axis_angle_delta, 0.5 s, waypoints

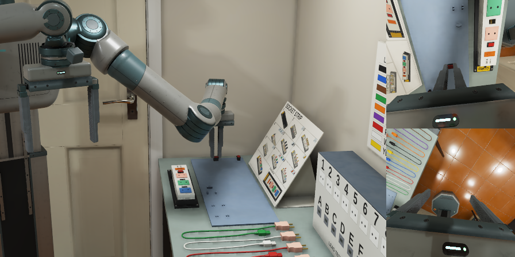R 626 -14 434, 0 0 -100, 0 -100 0, 128. L 50 734 91, 0 1 -100, -35 -94 -1, 17. Base. Camera 1716 -318 803, -83 47 -30, 49 87 1

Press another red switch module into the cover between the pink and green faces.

right position: 0.0 0.0 0.0
left position: 4.0 -12.7 -0.2; rotation: -0.38 0.03 -0.92 2.2; gripper: 1.1
base: 0.0 0.0 0.0
